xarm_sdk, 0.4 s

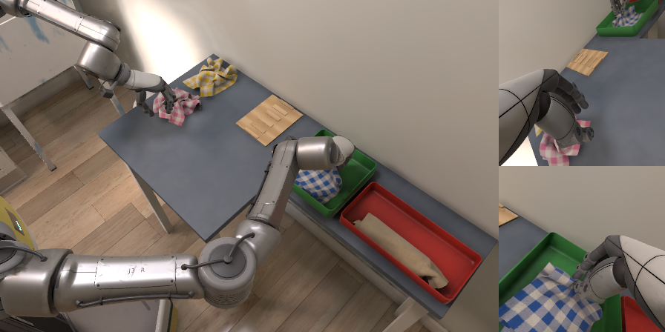R 837 -375 58, 5 8 -100, 100 0 5, 0, tips 18 46 133, 26 61 135, 6 61 134, -11 57 131. L 593 93 123, -3 -6 -100, -91 41 0, 33, tips 15 -26 134, 25 -75 135, 7 -76 135, -11 -76 131. Base. Camera 293 -709 968, 34 45 -83, 73 -68 -7
right.set_servo_cartesian([836.8, -375.3, 57.8, 177.3, -4.7, 90.4])
right.set_gripper_position(0)
right.move_thumb(17.9, 45.8, 132.8)
right.move_index(25.8, 61.2, 135.2)
right.move_middle(5.9, 61.5, 134.5)
right.move_ring(-11.1, 56.5, 131.3)
left.set_servo_cartesian([592.9, 93.0, 122.9, 179.9, -4.1, -114.5])
left.set_gripper_position(272)
left.move_thumb(14.5, -26.1, 134.1)
left.move_index(24.7, -75.4, 135.4)
left.move_middle(6.6, -75.7, 135.3)
left.move_ring(-11.2, -75.9, 131.4)
base.move(0.0, 0.0, 0.0)

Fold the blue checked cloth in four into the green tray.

right.set_servo_cartesian([862.0, -375.1, 41.3, 177.0, -4.6, 90.4])
right.set_gripper_position(1)
right.move_thumb(19.9, 65.9, 123.8)
right.move_index(22.9, 47.7, 129.9)
right.move_middle(6.0, 55.8, 132.0)
right.move_ring(-11.1, 57.1, 131.3)
left.set_servo_cartesian([592.7, 92.8, 123.0, 179.9, -4.2, -114.5])
left.set_gripper_position(274)
left.move_thumb(14.1, -26.6, 134.1)
left.move_index(24.7, -75.5, 135.4)
left.move_middle(6.6, -75.8, 135.3)
left.move_ring(-11.1, -75.5, 131.3)
base.move(0.0, -0.2, 0.0)
